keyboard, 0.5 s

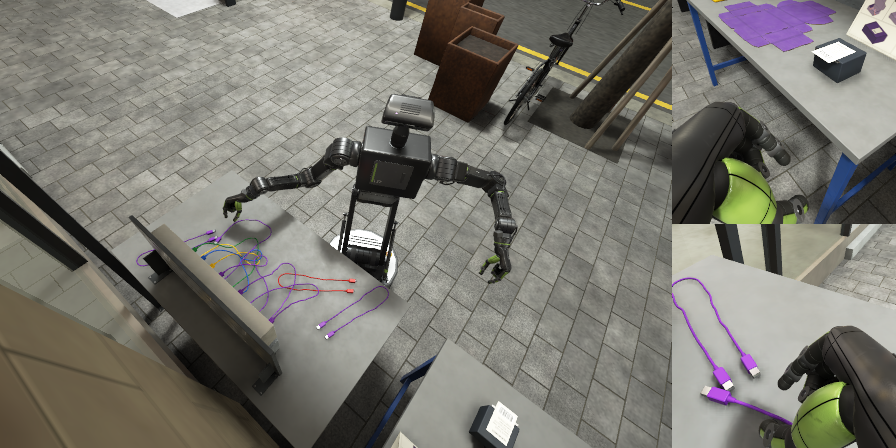R -408 1226 858, -24 79 -56, -92 0 40, 18, tips 15 24 124, 15 70 126, 7 43 74, -10 40 66, -22 40 59. L 710 1130 546, -50 80 -33, -55 0 84, 18, tips 15 -24 124, 15 -70 125, 7 -43 74, -10 -41 66, -21 -39 59. Base. Camera 1310, 6 82 57, 100 -8 0

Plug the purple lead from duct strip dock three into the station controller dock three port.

R> a34 f37 s55 e1 x1 L> a1 s1 x1
